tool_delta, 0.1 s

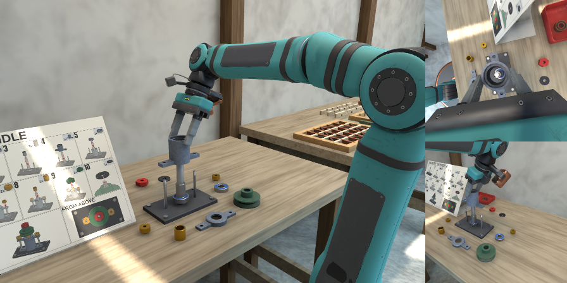R -88 283 909, -34 89 -31, -67 0 74, 58. Base. Camera 489, 0 31 95, 100 0 0

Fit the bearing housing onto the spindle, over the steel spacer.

R482500534500500500490 B500500500
